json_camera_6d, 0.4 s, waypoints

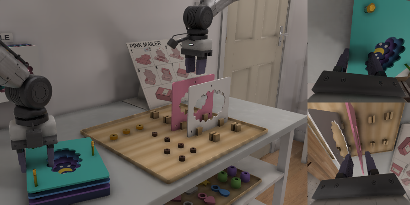R 143 -113 1039, 0 96 30, -68 -22 70, 34. L -272 140 709, -1 96 29, 92 -11 37, 48. Base. Camera 400, 0 -96 -29
{"right": {"position": [0.143, -0.113, 1.039], "rotation": [-0.737, 0.197, -0.646, -0.676, -0.222, 0.703], "gripper": 0.034}, "left": {"position": [-0.272, 0.140, 0.709], "rotation": [-0.387, -0.267, 0.883, 0.922, -0.107, 0.372], "gripper": 0.048}, "base": [0.000, 0.000, 0.000]}

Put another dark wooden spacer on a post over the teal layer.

{"right": {"position": [0.143, -0.112, 1.039], "rotation": [-0.737, 0.197, -0.646, -0.676, -0.222, 0.703], "gripper": 0.034}, "left": {"position": [-0.272, 0.141, 0.710], "rotation": [-0.387, -0.270, 0.882, 0.922, -0.108, 0.371], "gripper": 0.059}, "base": [0.000, 0.000, 0.000]}
